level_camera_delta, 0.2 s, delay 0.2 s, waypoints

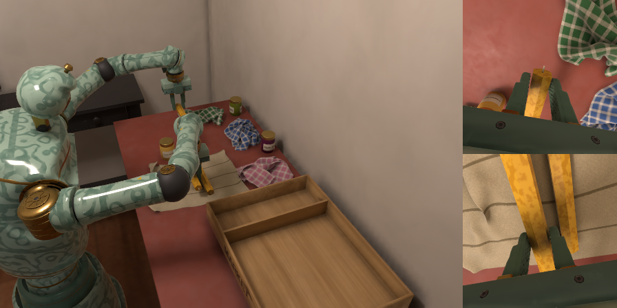R -137 854 1006, 1 100 -1, 93 -1 36, 27. L -221 772 1362, 0 100 0, 94 0 35, 27. Base. Camera 906, 0 60 80, 100 1 0

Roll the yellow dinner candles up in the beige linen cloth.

R500517504500502500495 L500500500500500500494 B500500500
